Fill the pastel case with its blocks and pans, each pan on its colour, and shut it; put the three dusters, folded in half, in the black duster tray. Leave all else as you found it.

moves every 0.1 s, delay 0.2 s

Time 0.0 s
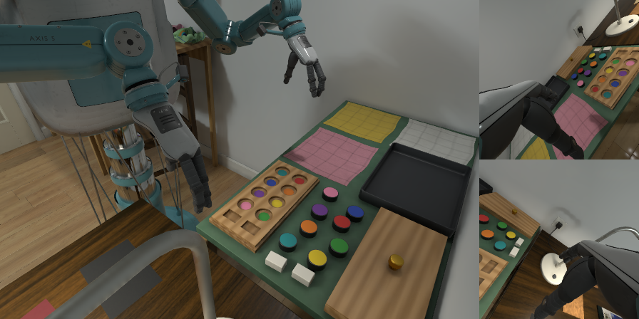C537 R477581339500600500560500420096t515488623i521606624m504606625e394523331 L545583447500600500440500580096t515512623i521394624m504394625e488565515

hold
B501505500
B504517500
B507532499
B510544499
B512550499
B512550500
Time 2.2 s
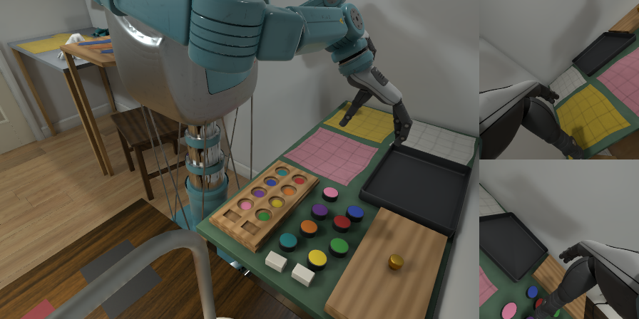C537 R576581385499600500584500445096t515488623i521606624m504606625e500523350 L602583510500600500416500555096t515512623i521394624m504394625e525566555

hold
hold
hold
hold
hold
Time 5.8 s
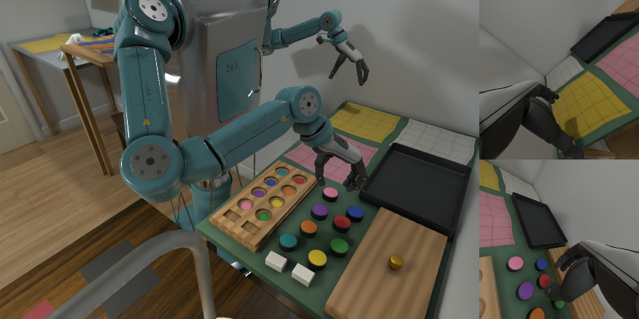C537 R551609367500600499600500492049t515517624i521579626m504581625e462572336 L602603512500600500416500554096t515512623i521394624m504394625e525581559

R479521483501490500500
R485527488500495500500
R492527494500498500500
R497523498
R499516499
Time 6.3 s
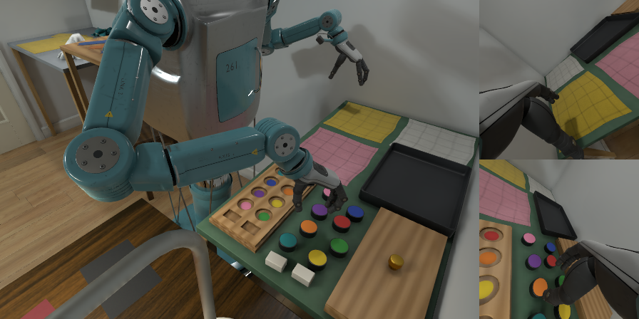C537 R541621359500600500600500509054t515513624i521581626m504581625e448568333 L602603512500600500416500554096t515512623i521394624m504394625e525580559

R500510500
hold
hold
R500500500
hold
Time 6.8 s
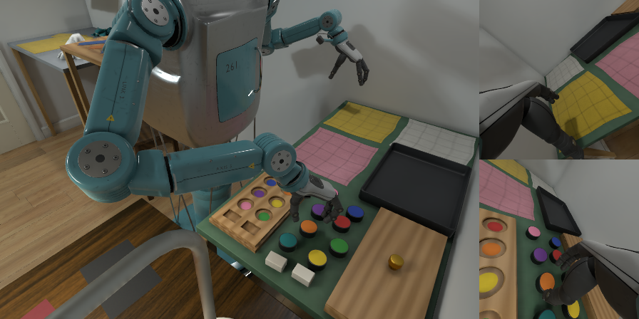C537 R541626359500600500600500508054t515513624i521581626m504581625e448570334 L602603512500600500416500554096t515512623i521394624m504394625e525580559

hold
R500502500
R500505500
R500509500
R500513500
R500515500
R500515500
R500511500
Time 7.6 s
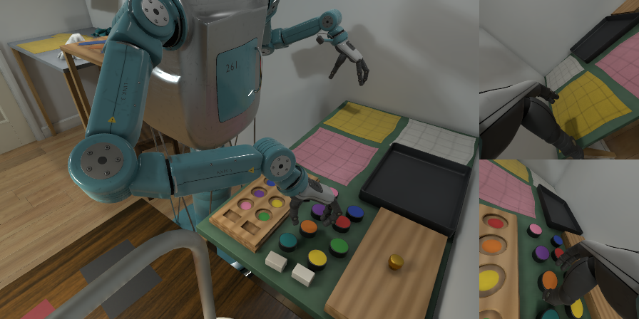C537 R541630359500600500600500508054t515513624i521581626m504581625e448572336 L602603512500600500416500554096t515512623i521394624m504394625e525580559

R500507500
hold
R500501500
hold
hold
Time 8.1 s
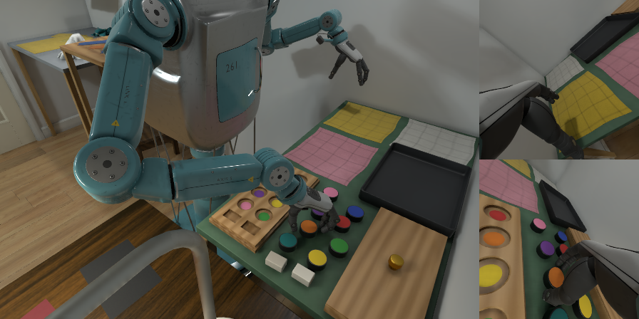C537 R541634359500600500600500508054t515513624i521581626m504581625e448573336 L602603512500600500416500554096t515512623i521394624m504394625e525580559

Rt500506500i500495500m500496501
hold
Ri500495500m500495500
Rt500504500i500494500m500494500
Rt500504500i500494500m500494500
Rt500504500i500494500m500495500
Rt500499500i500499500m500494500
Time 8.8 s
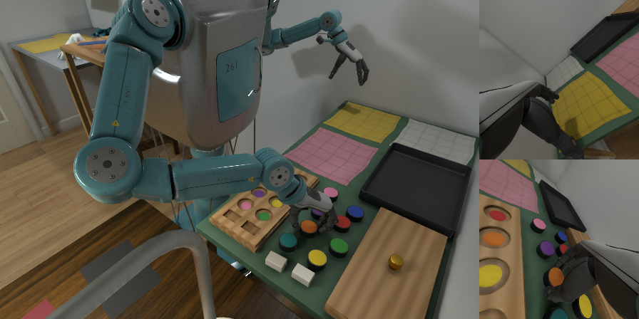C537 R541634359500600500600500508039t515519625i521573626m504573626e448573336 L602603512500600500416500554096t515512623i521394624m504394625e525580559

Rt500501500i500498500m500499500
Rt500506499i500496499m500499499
Rt501511498i500494499m500499499
Rt500509498
Rt501509499i500494499m500497500
Rm500497499
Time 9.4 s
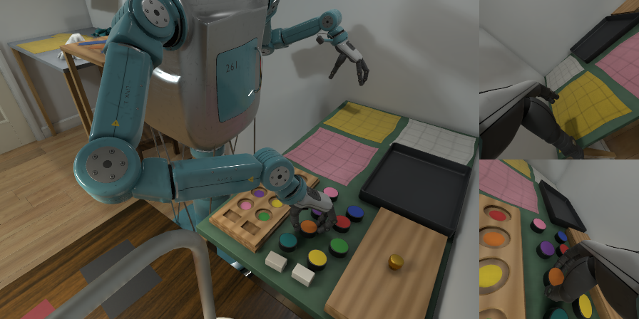C537 R541634359500600500600500508036t515521624i521571626m504571625e448573336 L602603512500600500416500554096t515512623i521394624m504394625e525580559

hold
Rm500497499
R500498500t501509498i499493498
R500495500
R500490500t501510498
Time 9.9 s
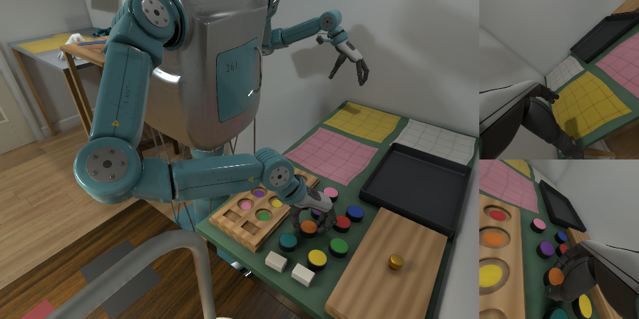C537 R541634359500600500600500508036t515520625i522571626m504571625e448573336 L602603512500600500416500554096t515512623i521394624m504394625e525580559

R500483500500500501500
R499476504
R498472510m500497499
R495476521
R492486533t501511498
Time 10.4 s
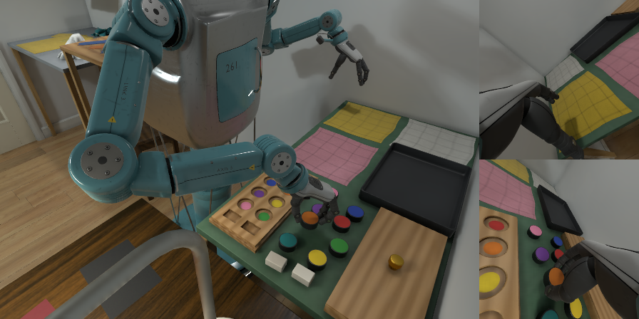C537 R540624361500600500600500508036t515520624i521571625m504571625e448570335 L602603512500600500416500554096t515512623i521394624m504394625e525580559

R490495542i500493499
R489499544t501512498e507514508
R489501542501499500500
R490503538
R492509530
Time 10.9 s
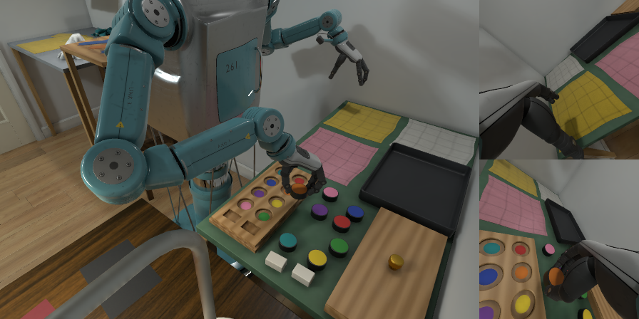C537 R536621382500600500600500509035t515521624i521571626m504571625e451576338 L602603512500600500416500554096t515512623i521394624m504394625e525581559

R496515519
R498516509
R499512502
R500507500
R500503500
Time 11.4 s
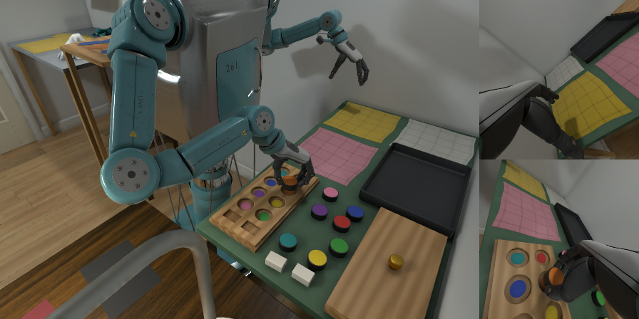C537 R533627391500600500600500509035t515521624i522571626m504571625e452582343 L602603512500600500416500554096t515512623i521394624m504394625e525581559

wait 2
R500500500
R500501500
R500502500499501500500
R501502501
R501503501
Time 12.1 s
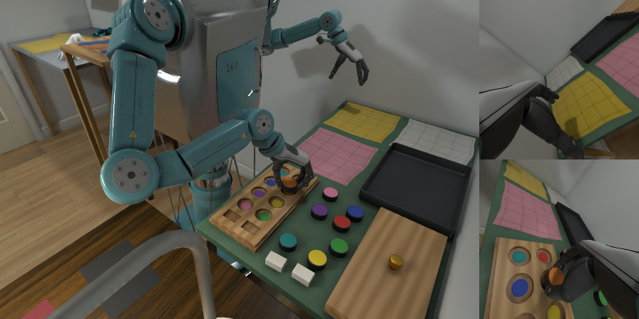C537 R533628391500600500600500509035t515521624i522571626m504571625e451583343 L602603512500600500416500554096t515512623i521394624m504394625e525581559

R500504500
R499504500
R500504500
R500504500
hold
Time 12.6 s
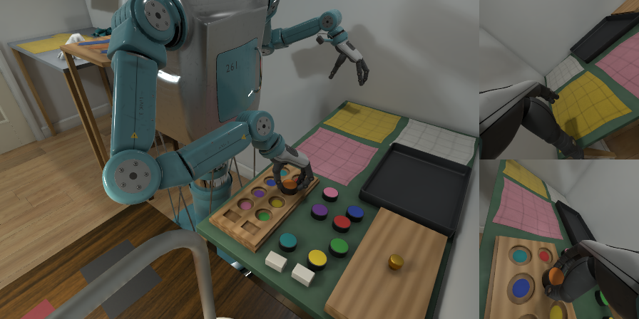C537 R533630391500600500600500508035t515521624i522571626m504571625e451583344 L602603512500600500416500554096t515512623i521394624m504394625e525581559

hold
hold
Rt500506499i499496499m500498499
Rt500499500i500499500m500499500
Ri500501500m500501500
Rt500499500i500502500m500502500
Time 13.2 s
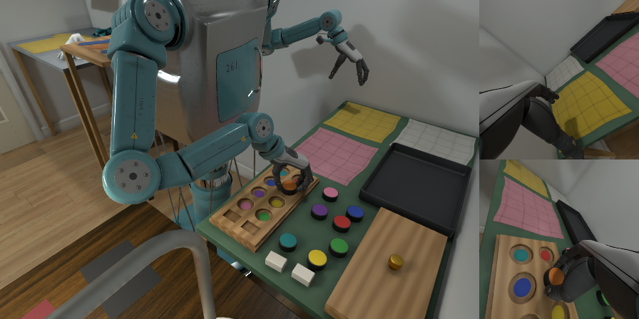C537 R533630391500600500600500508037t515520624i521571626m504571625e451584344 L602603512500600500416500554096t515512623i521394624m504394625e525581559

Rt500499500i500503500m500503500
Rt500498500i500503500m500503500
Rt500493500i500509500m500507500
Rt500495500i500507500
hold
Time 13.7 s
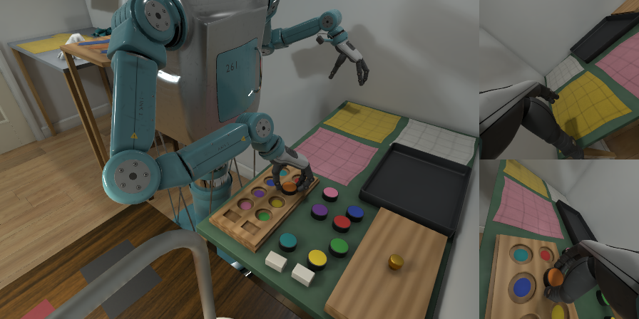C537 R533630391500600500600500508044t515517624i521576626m504576625e451584344 L602603512500600500416500554096t515512623i521394624m504394625e525581559

Ri500501500
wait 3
R500498500
R500494500
R500487500
R500481498
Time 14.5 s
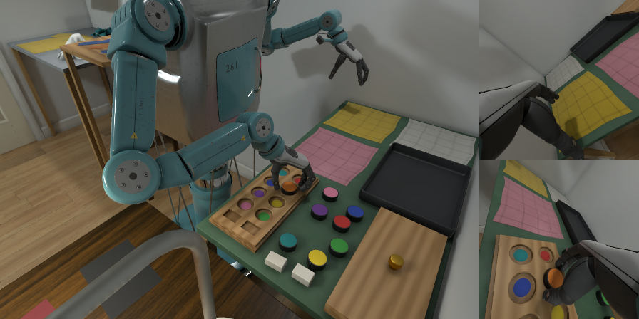C537 R533629391500600500600500508052t515513624i521581626m504580625e451583344 L602603512500600500416500554096t515512623i521394624m504394625e525581559

R501478491500501500500
R503478481500502500500
R505486470500506500500
R507494462500510500500
R507499458500512500500
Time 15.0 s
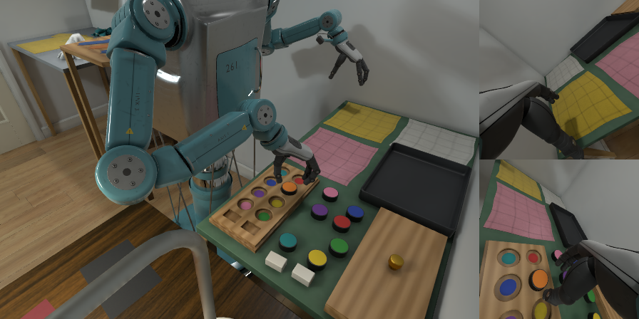C537 R535619383500600499600500504052t515513624i521581626m504580625e451578340 L602603512500600500416500554096t515512623i521394624m504394625e525581559

R507500457500513500500
R507500457500513500500
R508500457500513500500e495489493
R508500457500513499500e497490494
R507500457500512499500
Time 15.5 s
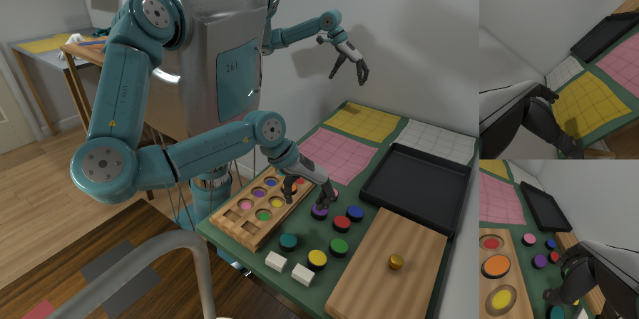C537 R538619361500600500598500481052t515513624i521581626m504580625e447572336 L602603512500600500416500554096t515512623i521394624m504394625e525581559

R507502459500510500500
R506506461499507500500
R505515471
R503522482
R501523493500500500500
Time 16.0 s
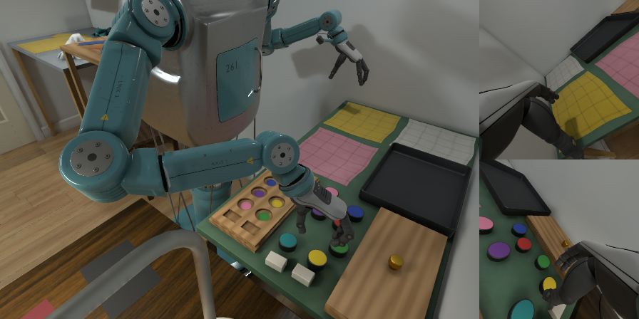C537 R541622340500600500594500466052t515513624i521581626m504580625e447570334 L602603512500600500416500554096t515512623i521394624m504394625e525581559

R500519498
R500516501
R500514501
R500511500
R500508500
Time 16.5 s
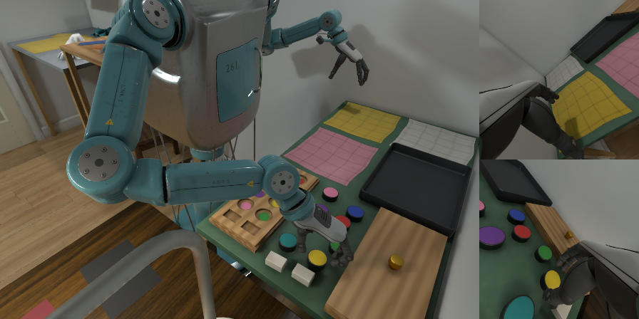C537 R542632338500600500594500466052t515513624i521581626m504580625e447573336 L602603512500600500416500554096t515512623i521394624m504394625e525581559

hold
hold
hold
R500500500t500506500i500495500m501495500
hold
Ri500495500m500495500
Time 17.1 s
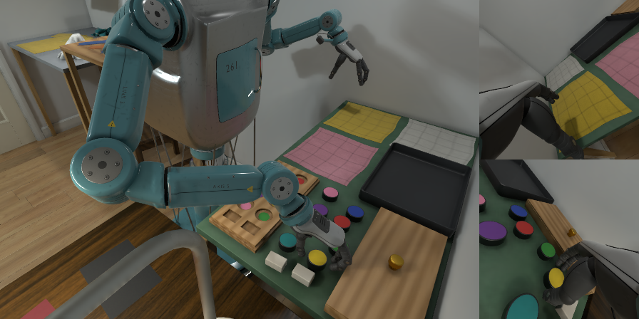C537 R542634338500600500594500466051t515514624i521580626m504579625e447574337 L602603512500600500416500554096t515512623i521394624m504394625e525581559

Rt500504500i500494500m500495500
Rt500504500i500494500m500495500
Rt500504500i500494500m500495500
Rt500500499i500499500m500499500
Rt500504499i500497499
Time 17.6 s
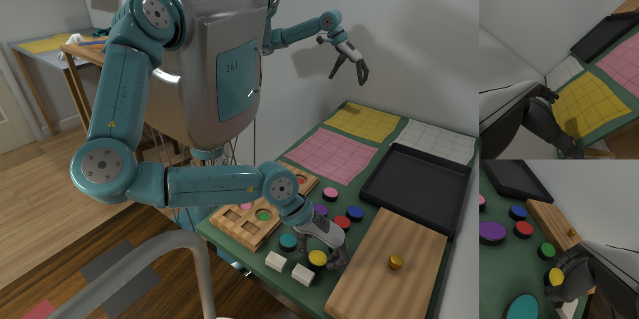C537 R542634338500600500594500466037t515520625i521572626m504572626e447574337 L602603512500600500416500554096t515512623i521394624m504394625e525581559

Rt500509499i499495499m500498499
Rt501511499i499493499m500497499
hold
Rt501511498i500492498m500495499
hold
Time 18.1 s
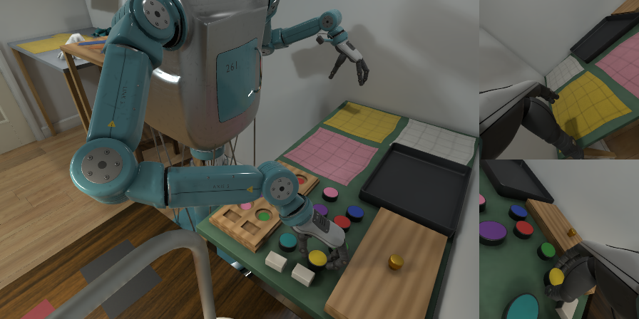C537 R542634338500600500594500466036t515521624i521571626m504572625e447574337 L602603512500600500416500554096t515512623i521394624m504394625e525581559

hold
R500497500
R500493500
R500487500
R499481501
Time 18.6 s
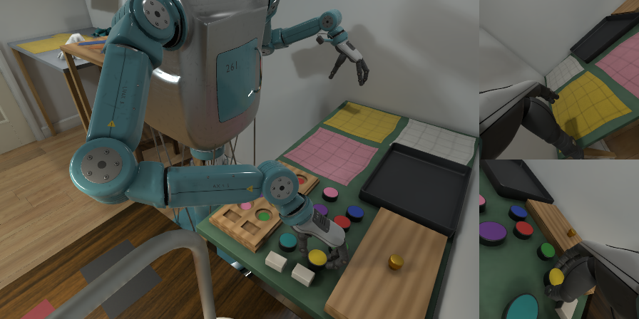C537 R542633338500600500594500466035t515521624i521570625m504571625e447573337 L602603512500600500416500554096t515512623i521394624m504394625e525581559

R499474503
R497471507
R492477519
R486487531e493497499
R484495538e494502502
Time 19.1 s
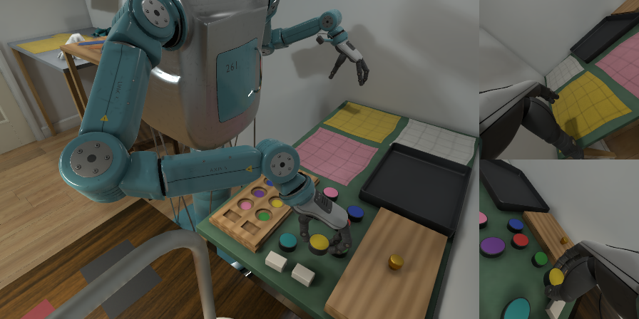C537 R540621342500600500594500466035t515521624i521570625m504571625e445570334 L603603512500600500416500554096t515512623i521394624m504394625e525581559

R484498539
R483500539
R483501540
R483500540
R484501539
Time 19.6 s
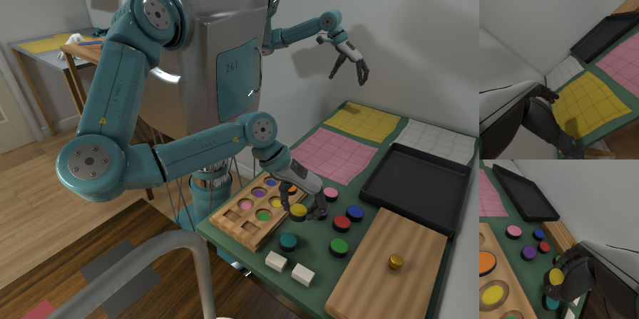C537 R531619363500600500594500466035t515521624i521570625m504571625e443573337 L602603512500600500416500554096t515512623i521394624m504394625e525580559

R485505535
R488511529
R492516517
R497518508
R499515502
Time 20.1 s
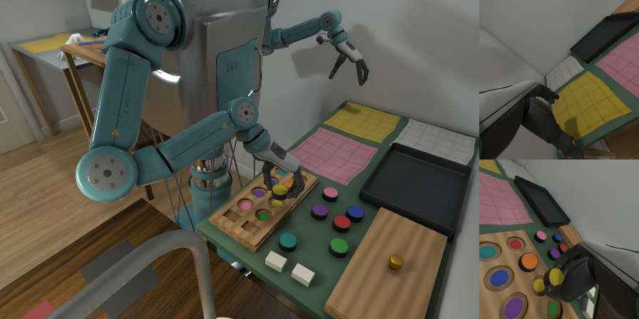C537 R525623379500600500594500466035t515521624i521570625m504571625e443582343 L602603512500600500416500554096t515512623i521394624m504394625e525580559

R500510500e500500500
hold
hold
hold
R500500500
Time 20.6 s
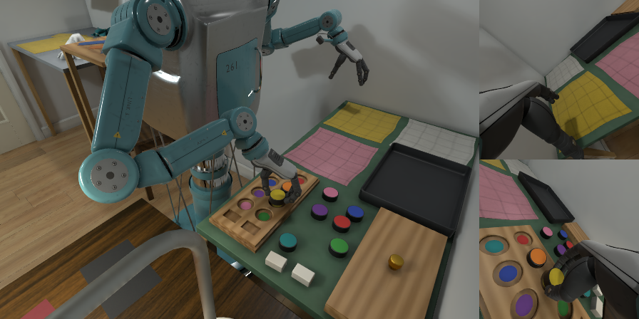C537 R524628380500600500594500466035t515521624i521570625m504571625e442582344 L602603512500600500416500554096t515512623i521394624m504394625e525581559

R500501500
R500502500
R500503500
R501503500
R501503500
R500504500
R500503500
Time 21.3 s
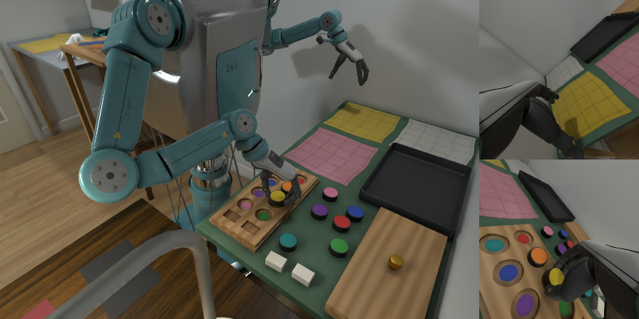C537 R525629380500600500594500466035t515521624i521570625m504571625e442583344 L602603512500600500416500554096t515512623i521394624m504394625e525581559

R500502500500501500500
R500501500
R500501500
hold
hold
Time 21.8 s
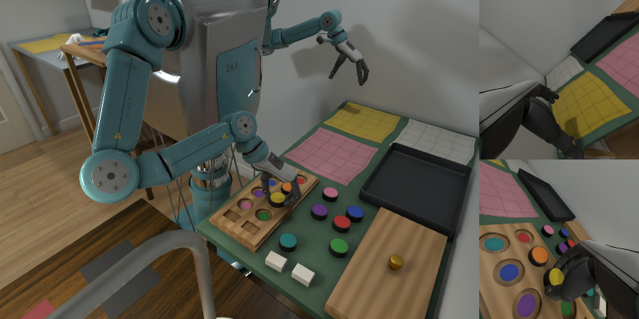C537 R525630380500600500594500465035t515521624i521570625m504571625e442583345 L602603512500600500416500554096t515512623i521394624m504394625e525581559

Rt500509498i500495499m500497499
Rt500503500i500498500m500499500
Rt500499500i500501500m500501500
Rt500499500i500501500m500501500
Rt500498500i500502500m500502500
Rt500498500i500503500m500503500
Rt500495500i500507500m500506500
